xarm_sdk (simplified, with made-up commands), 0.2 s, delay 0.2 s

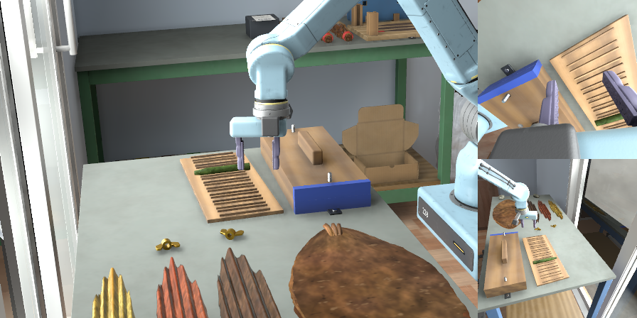R 552 96 103, 3 13 -99, 96 -27 0, 55. Camera 813 1495 627, -13 -93 -34, -99 16 -5
arm.set_servo_cartesian([551.8, 95.6, 102.7, 180.0, -7.5, 74.6])
arm.set_gripper_position(646)

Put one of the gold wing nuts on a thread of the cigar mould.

arm.set_servo_cartesian([604.7, 162.6, 63.7, 180.1, -10.9, 69.6])
